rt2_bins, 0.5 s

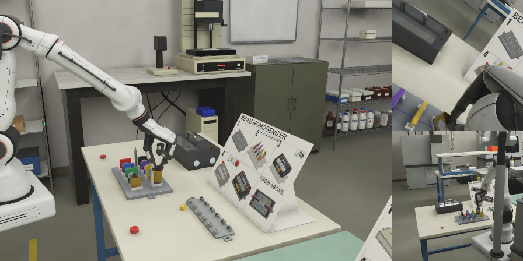R 552 -170 96, -8 6 -100, 95 -30 -9, 0, tips 20 50 176, 24 80 178, 9 64 89, -14 61 79, -31 60 72. Camera -135 -1315 625, 58 76 -29, 80 -60 0

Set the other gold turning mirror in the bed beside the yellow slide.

0 128 127 124 133 129 130 255 128 128 128 128 128 128 128 128 128 128 128 128 128 128 128
